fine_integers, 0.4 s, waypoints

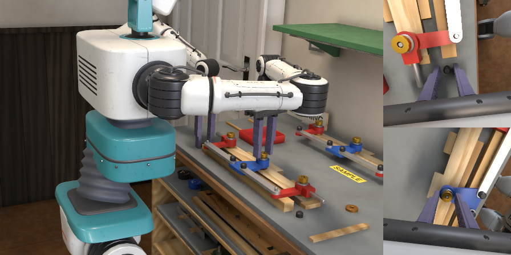R 439 -47 89, 0 0 -100, -98 -21 0, 38. L 380 216 30, -1 0 -100, -100 -1 0, 32. Base. Camera -373 -1205 623, 42 85 -32, 90 -43 3
43931,-4654,8856,24381,-19788,47,3777,37951,21596,3032,22282,-22098,-58,3188,0,0,0

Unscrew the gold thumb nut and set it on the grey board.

43921,-4647,8823,24400,-19780,65,0,37955,21585,3050,22283,-22091,-59,3188,-3,1,2
